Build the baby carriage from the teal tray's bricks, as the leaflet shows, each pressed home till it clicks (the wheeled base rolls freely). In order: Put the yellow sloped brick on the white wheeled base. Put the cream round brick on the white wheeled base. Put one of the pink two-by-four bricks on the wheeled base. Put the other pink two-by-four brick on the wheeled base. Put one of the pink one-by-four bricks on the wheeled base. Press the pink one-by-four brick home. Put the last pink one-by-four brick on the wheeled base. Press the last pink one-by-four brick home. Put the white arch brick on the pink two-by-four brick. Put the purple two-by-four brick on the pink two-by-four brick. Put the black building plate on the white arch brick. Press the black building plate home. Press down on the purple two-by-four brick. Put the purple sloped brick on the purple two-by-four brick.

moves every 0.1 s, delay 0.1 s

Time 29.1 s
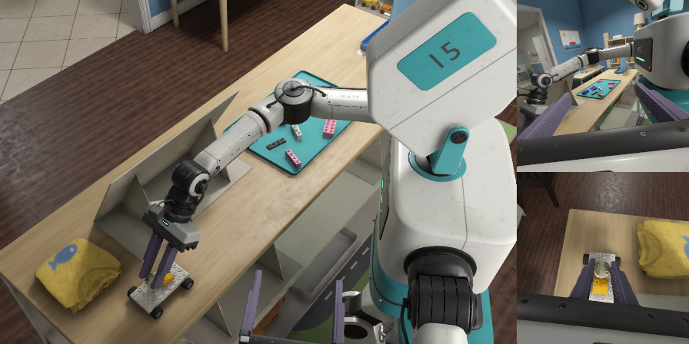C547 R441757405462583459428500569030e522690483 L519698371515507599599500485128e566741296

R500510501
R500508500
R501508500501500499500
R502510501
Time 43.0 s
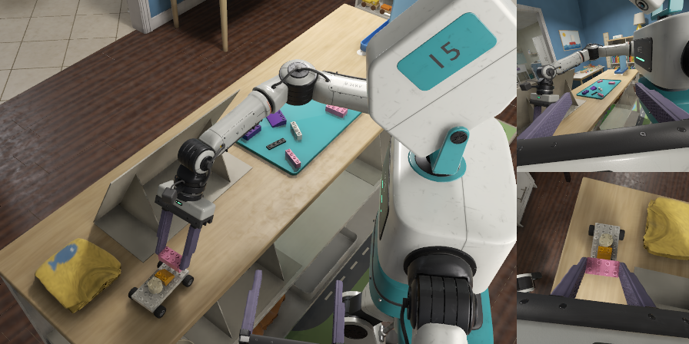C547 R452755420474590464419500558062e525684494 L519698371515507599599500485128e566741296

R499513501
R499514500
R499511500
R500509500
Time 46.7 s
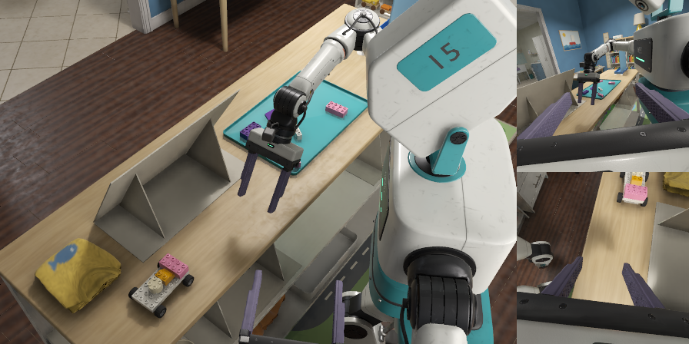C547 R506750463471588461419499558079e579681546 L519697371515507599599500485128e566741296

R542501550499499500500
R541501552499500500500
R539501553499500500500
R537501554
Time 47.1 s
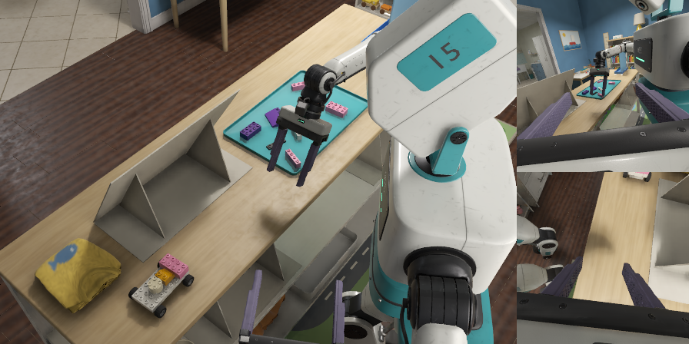C547 R524750485470586459419499558079e615690547 L519697371515507599599500485128e566741296

R535501555499499500500e559517481
R534501556e549515480
R533501558499500500500e539513480
R532501559499500499500e527509484
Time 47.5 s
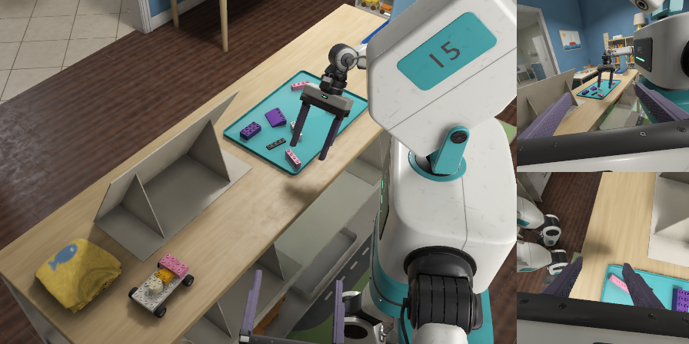C547 R539750508469585457418499558079e637697538 L519698371515507599599500485128e566741296

R529500559499500500500e518506488
R528501560e510504493
R526501561500500500500e502503498
R524501562499500500500e496498503
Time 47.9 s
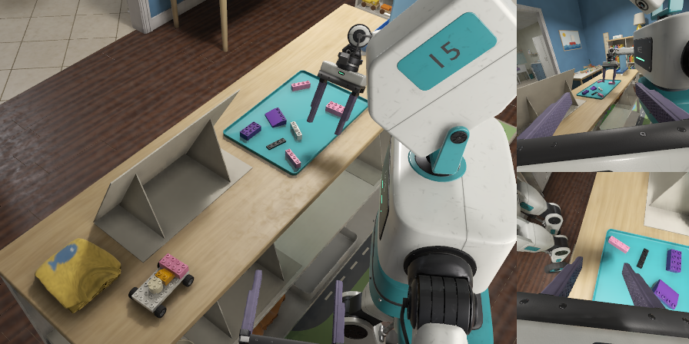C547 R552750534468584456418500558079e642699534 L519698371515507599599500485128e566741296

R523504563e490496507
R521508562e483496511
R517517555500500500500
R513525545
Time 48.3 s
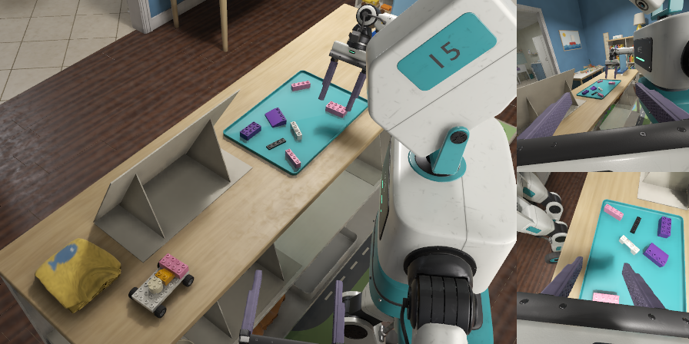C547 R562752560468583454418500558079e636697539 L519698371515507599599500485128e566741296

R509526530
R504523515
R502514505
R501505502
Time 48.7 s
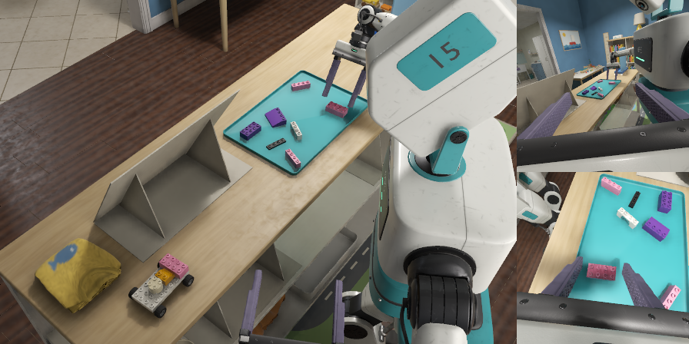C547 R565762570468583454418501558079e631696541 L519697371515507599599500485128e566741296

R501501501501500500500
hold
R500501500
R500507500
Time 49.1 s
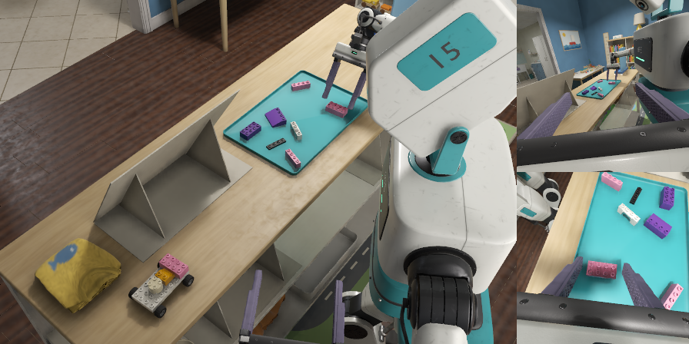C547 R565763570468583454418500558079e631696541 L519697371515507599599500485128e566741296

R500513500
R500516501
R500515501
R500508500
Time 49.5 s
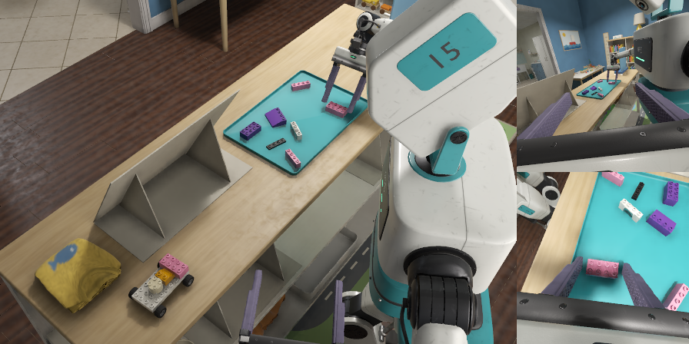C547 R565768570468583454418500558079e630696542 L519697371515507599599500485128e566741296

hold
R500500500
R500500500500500500460
R500500500500500500460
R500500500500500500460
hold
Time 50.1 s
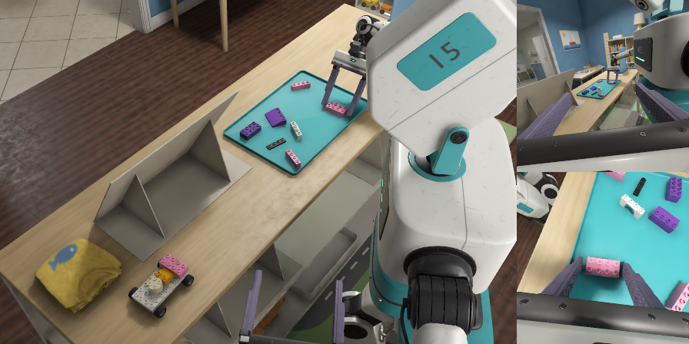C547 R565770570468583454418500558079e629696542 L519698371515507599599500485128e566741296

R500500500500500500460
R500500500500500500490
R500500500500500500490
R500500500500500500490
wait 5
R500489500
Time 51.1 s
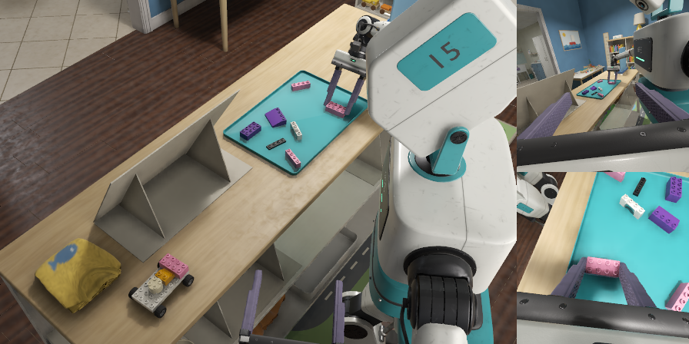C547 R565770570468583454418500558062e629696542 L519698371515507599599500485128e566741296

R499477498e505504498
R495465490
R489458479
R482465464
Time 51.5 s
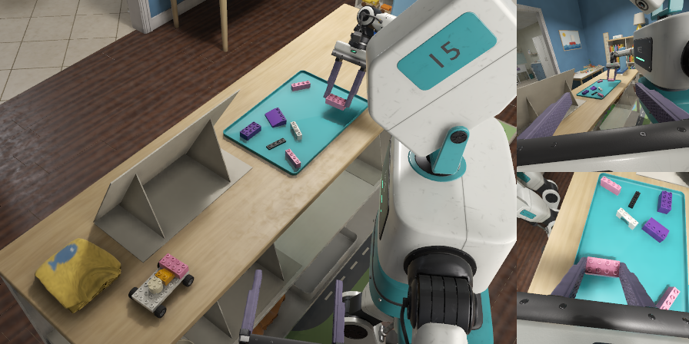C547 R563756566468583455419499558062e634696540 L519697372515507599599500485128e566741296

R476477452e511504494
R472488446e508505495
R470495444e503502498
R469499443e498500501
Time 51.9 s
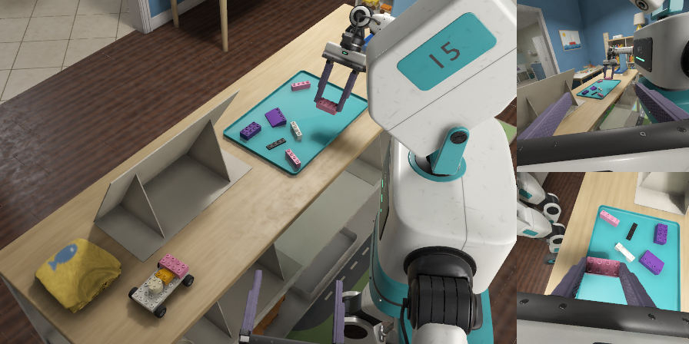C547 R551749544468584455418500558062e638697538 L519697372515507599599500485128e566741296

R468500444e493498504
R467500445e488495507
R467501444e481493510
R466501445e476493512
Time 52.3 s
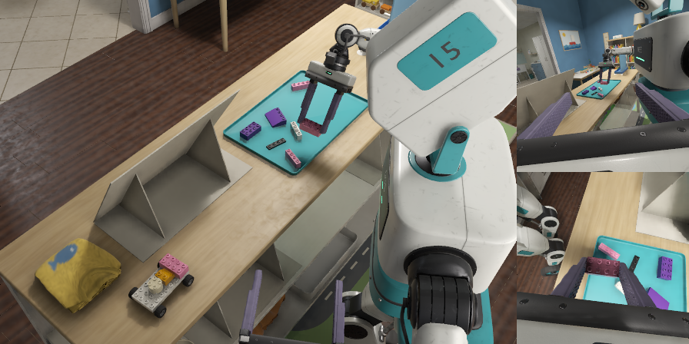C547 R537749520468584455418500558062e632695541 L519697372515507599599500485128e566741296

R466500446e468489514
R465500446e461487514
R465501446
R463500447
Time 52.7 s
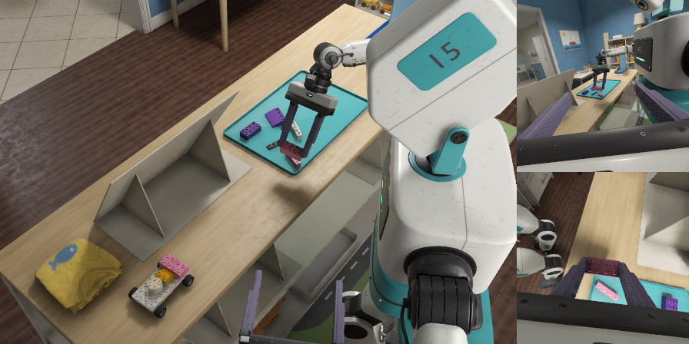C547 R522749497468584455418500558062e616690547 L519697372515507599599500485128e566741296

R463500447
R463500447
R462500448e433482494
R461500449e433482488
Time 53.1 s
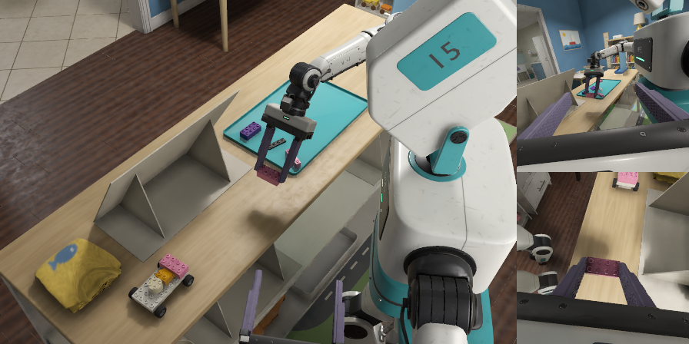C547 R506749475468583455418500557062e588683548 L519697372515507599599500485128e566741296

R460500450e434485481
R460501450e436488474
R459501450e439490468
R458500451
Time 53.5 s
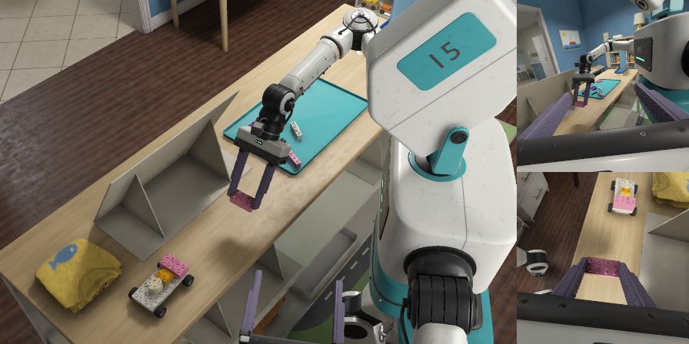C547 R488749453468583455418500557062e560678537 L519698372515507599599500485128e566741296

R458500451
R457501451
R456501452
R456500453e462503451
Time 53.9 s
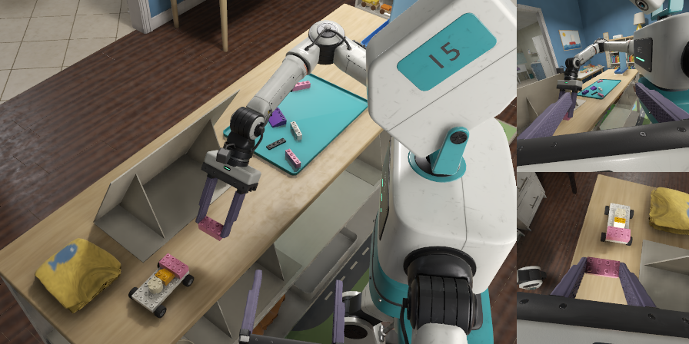C547 R470749432469583455418500557062e539678519 L519698372515507599599500485128e566741296

R455500454e466504447
R455501454
R454503455
R456506457
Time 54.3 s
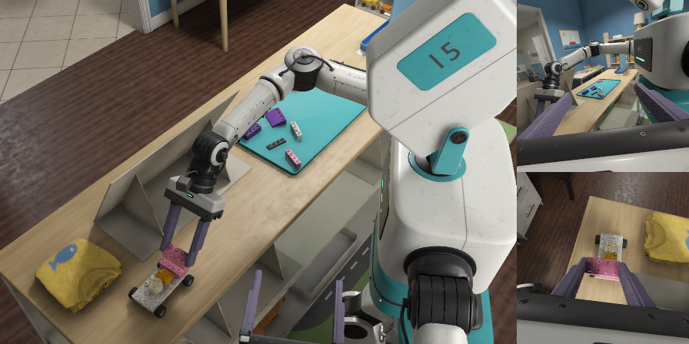C547 R451750412469583455418501557062e525682495 L519698372515507599599500485128e566741296

R460510462
R471514473
R483515485
R491509495
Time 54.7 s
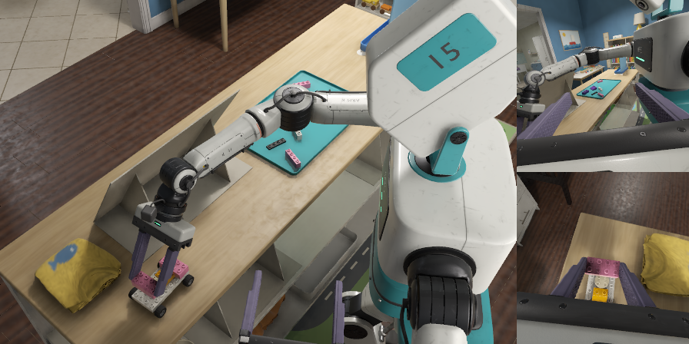C547 R439755400468583454418500557062e521690474 L519698371515507599599500485128e566741296

hold
R499501501
R500501500500500500500
R500501500
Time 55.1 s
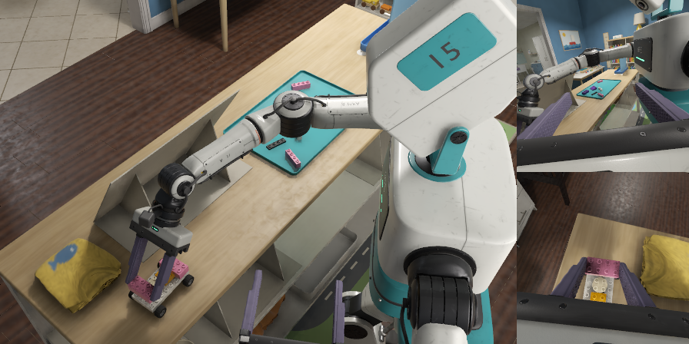C547 R438756400468583455418500558062e521690473 L519698371515507599599500485128e566741296

R500507500
R500513500
R500514501
R500511501
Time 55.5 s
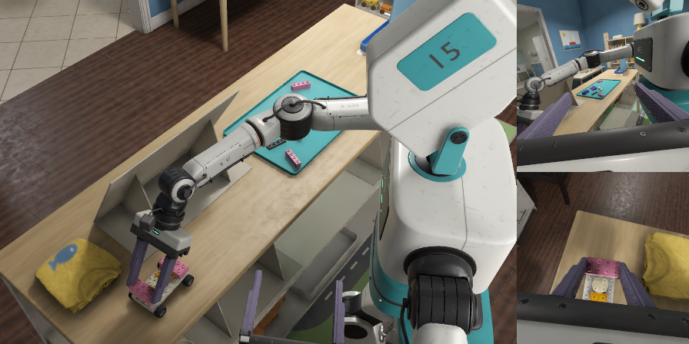C547 R438760400468583454418500558062e521693472 L519698371515507599599500485128e566741296

R500508501
R500508500
R501508500501500499500
R502510501
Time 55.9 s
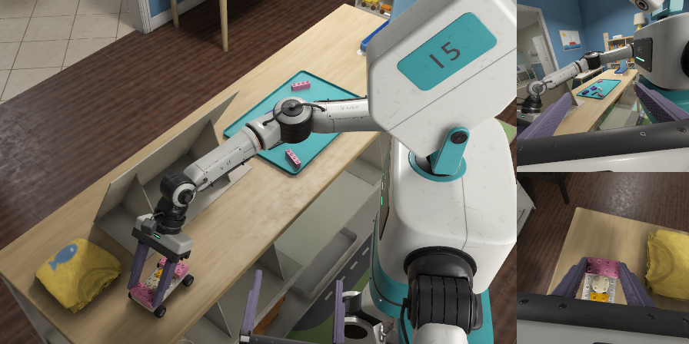C547 R438762400467583454418500558062e521694472 L519697372515507599599500485128e566741296

R503513501502499498500
R504516502
R504519502
R505521502503499497500
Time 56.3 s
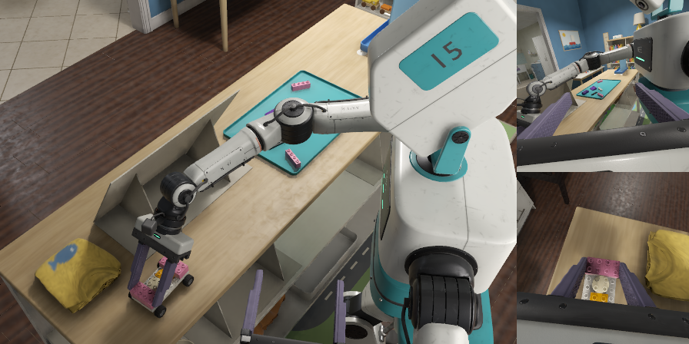C547 R438763400467583454418499558063e521695472 L520697372515507599599500485128e566741296

R504519501
hold
hold
hold
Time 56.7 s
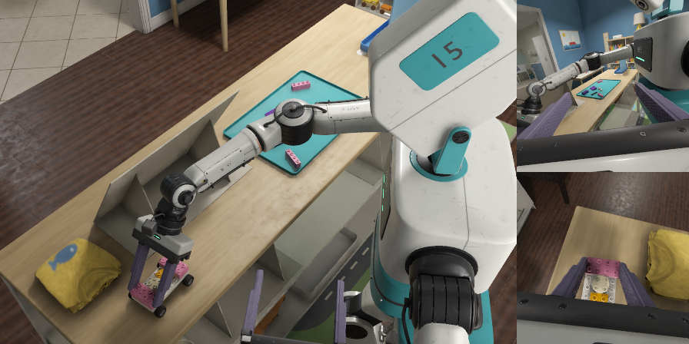C547 R438763400467583454418499557062e521695472 L520697372515507599599500485128e566741296

R504515501502500497500
R502510501501500498500
R501505500
R500501500500500499510
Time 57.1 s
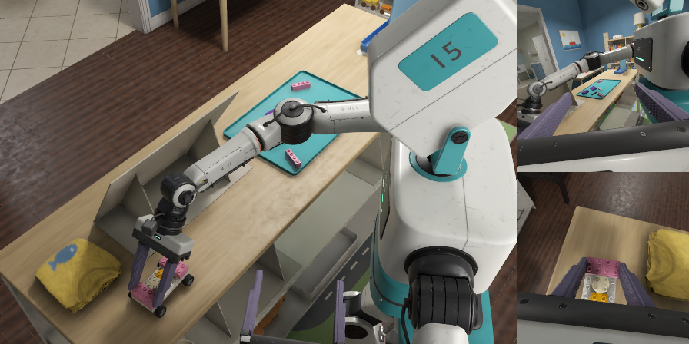C547 R438763400468583454418500557062e521695472 L519698371515507599599500485128e566741296

R500500500500500499509
hold
hold
R500500500500500500500
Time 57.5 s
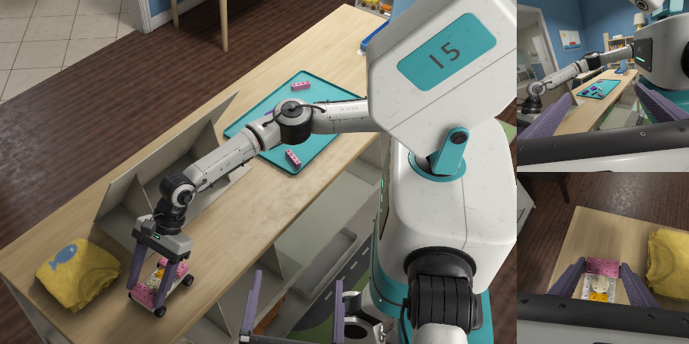C547 R438763400468583454418500557071e521695472 L519697371515507599599500485128e566741296

hold
R500500500
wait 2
R500489500
R503479502
R513474513500501500500
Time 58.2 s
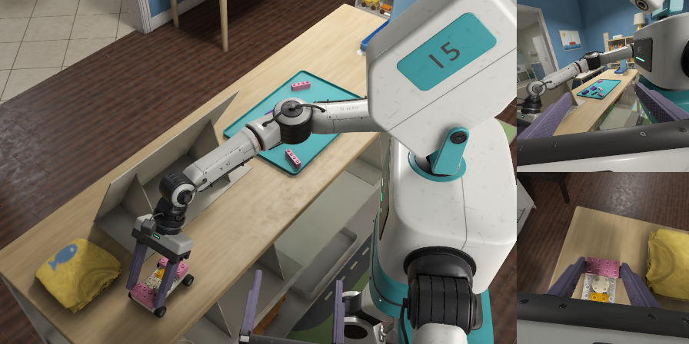C547 R438760400468583454418500557071e521692474 L519697371515507599599500485128e566741296

R525476526500502500500
R534482537500503499500
R541491544500503499460e519474562
R543497547500503499500
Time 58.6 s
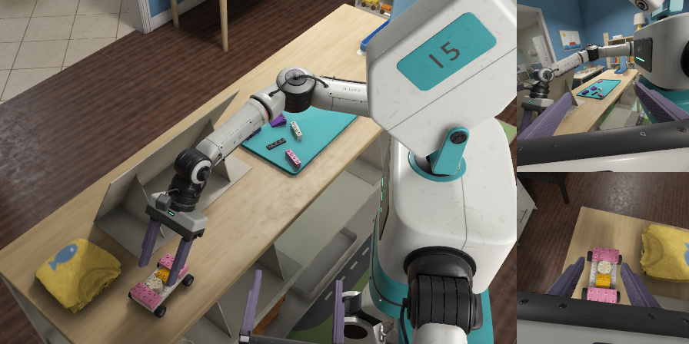C547 R450751412466583456420499561071e526680498 L519697371515507599599500485128e566741296

R543500548500504499500
R542501550501504498500
R541501551501504498500
R540502551501505498500
